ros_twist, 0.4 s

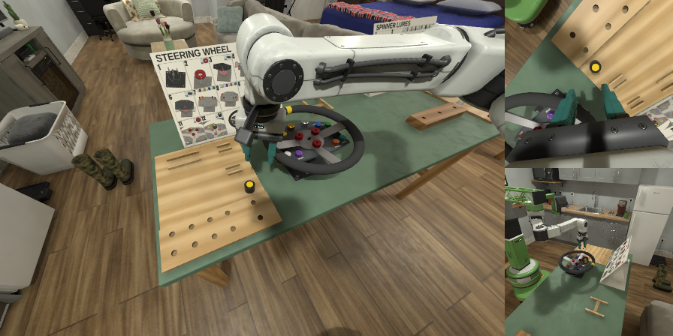R 770 39 130, 0 0 -100, 52 85 0, 46. Base. Camera 512 166 438, 58 -24 -78, -39 -92 0

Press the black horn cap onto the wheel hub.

twist: {linear: {x: -0.015, y: 0.062, z: -0.130}, angular: {x: 0.00, y: 0.01, z: -0.97}}
gripper: {position: 0.046}
cmd_vel: {linear: {x: 0.000, y: 0.000}, angular: {z: 0.000}}
